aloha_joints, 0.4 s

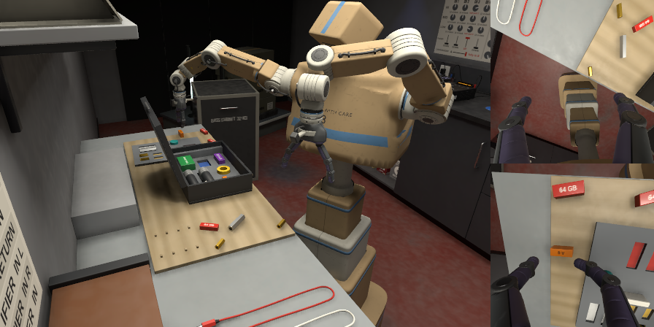R joints -34 117 -78 58 31 46 60, 91 -806 85, -5 -8 -100, 47 88 -10, 55, tips 0 -62 146, 0 10 147. L joints 133 -6 -119 76 -67 48 -99, 405 59 228, 0 0 -100, 0 -100 0, 126, tips 0 75 146, 0 -74 147. Torso joints 509. Base. Camera 1200 458 686, -71 -55 -45, -61 79 -1
[2.314, -0.110, -2.079, 1.327, -1.177, 0.836, -1.726, 1.00, 0.000, 0.075, 0.146, 0.000, -0.074, 0.147, -0.592, 2.043, -1.361, 1.013, 0.549, 0.812, 1.042, 0.44, 0.000, -0.062, 0.146, 0.000, 0.010, 0.147, 0.509, 0.000, 0.000, 0.000]

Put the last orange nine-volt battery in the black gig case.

[2.314, -0.110, -2.079, 1.326, -1.177, 0.836, -1.726, 1.00, 0.000, 0.075, 0.146, 0.000, -0.074, 0.147, -0.630, 2.019, -1.320, 1.004, 0.532, 0.793, 1.035, 0.46, 0.000, -0.066, 0.146, 0.000, 0.010, 0.147, 0.509, 0.000, 0.000, 0.000]
